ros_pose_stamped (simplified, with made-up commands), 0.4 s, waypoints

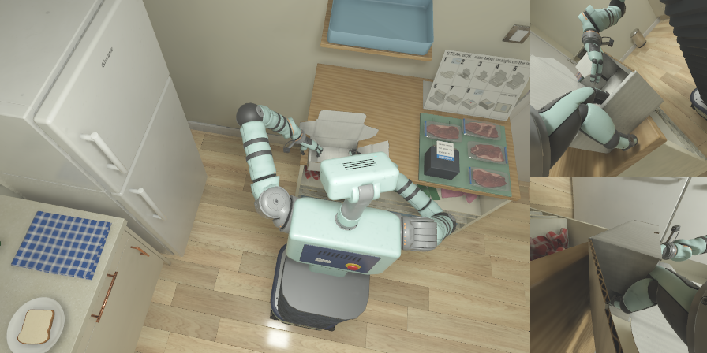R 479 -76 922, 82 6 -56, -7 100 0, 0, tips 13 34 104, 18 44 105, 2 44 104. L 444 125 908, 0 -7 -100, -6 100 -7, 53, tips 12 -9 104, 18 -75 105, 4 -75 105. Base. Camera -345 170 2250, 43 9 -90, 18 -98 -1
right_pose: {position: {x: 0.4785, y: -0.0761, z: 0.9222}, orientation: {x: -0.030, y: 0.884, z: 0.018, w: 0.466}}
right_gripper: {position: 0.0000}
right_thumb: {thumb_x: 0.0128, thumb_y: 0.0345, thumb_z: 0.1040}
right_index: {index_x: 0.0184, index_y: 0.0441, index_z: 0.1050}
right_middle: {middle_x: 0.0022, middle_y: 0.0440, middle_z: 0.1043}
left_pose: {position: {x: 0.4444, y: 0.1245, z: 0.9079}, orientation: {x: -0.028, y: 0.999, z: -0.037, w: 0.001}}
left_gripper: {position: 0.0531}
left_thumb: {thumb_x: 0.0124, thumb_y: -0.0094, thumb_z: 0.1043}
left_index: {index_x: 0.0176, index_y: -0.0748, index_z: 0.1051}
left_middle: {middle_x: 0.0038, middle_y: -0.0754, middle_z: 0.1054}
base: {forward: 0.0000, left: 0.0000, turn_left: 0.000}

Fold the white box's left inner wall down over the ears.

right_pose: {position: {x: 0.4799, y: -0.0758, z: 0.9182}, orientation: {x: -0.032, y: 0.887, z: 0.015, w: 0.461}}
right_thumb: {thumb_x: 0.0155, thumb_y: 0.0580, thumb_z: 0.0921}
right_index: {index_x: 0.0164, index_y: 0.0261, index_z: 0.0960}
right_middle: {middle_x: 0.0037, middle_y: 0.0358, middle_z: 0.0995}
left_pose: {position: {x: 0.4451, y: 0.1245, z: 0.9039}, orientation: {x: -0.031, y: 0.999, z: -0.020, w: 0.001}}
left_gripper: {position: 0.0473}
left_thumb: {thumb_x: 0.0125, thumb_y: -0.0158, thumb_z: 0.1044}
left_index: {index_x: 0.0176, index_y: -0.0742, index_z: 0.1053}
left_middle: {middle_x: 0.0038, middle_y: -0.0755, middle_z: 0.1047}
base: {forward: -0.0001, left: -0.0001, turn_left: 0.000}
